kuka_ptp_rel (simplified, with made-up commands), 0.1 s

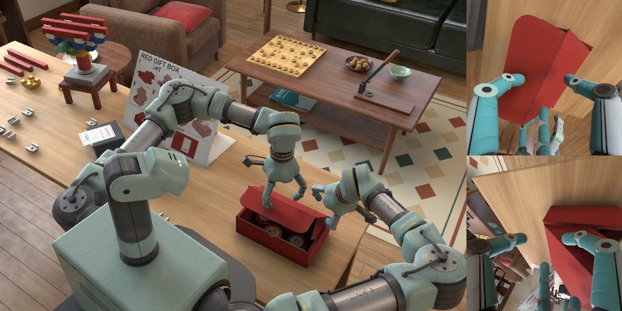R joints 98 40 -101 102 -111 65 77, 576 -117 880, 32 35 -88, -85 52 -10, 61, tips 0 -39 140, 34 20 140, -33 19 140. L joints 102 13 -93 94 -115 107 106, 487 -2 928, 5 0 -100, 51 86 2, 72, tips 0 44 147, 39 -22 146, -38 -23 147. Torso joints 264. Base. Camera -229 -419 1806, 58 47 -67, 63 -78 0

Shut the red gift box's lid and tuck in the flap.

R: PTP_REL {A1 1.08, A2 -1.61, A3 -0.69, A4 -2.06, A5 1.20, A6 1.49, A7 -5.32}
R: GRIP(60.1)
L: GRIP(72.2)
